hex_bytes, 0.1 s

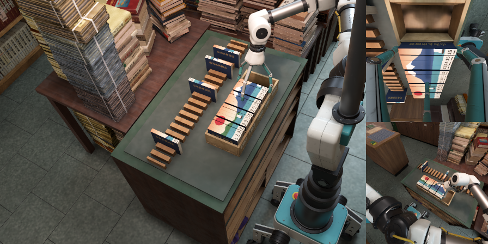R 111 1274 1037, -16 95 -27, 50 -16 -85, 153, tips 0 -87 200, 75 45 199, -64 37 203. Base. Camera 1397, -12 81 57, 99 15 0

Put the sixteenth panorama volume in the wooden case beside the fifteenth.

80D7FC80D80080080034E80D7C080084184D7F3800800800800800800
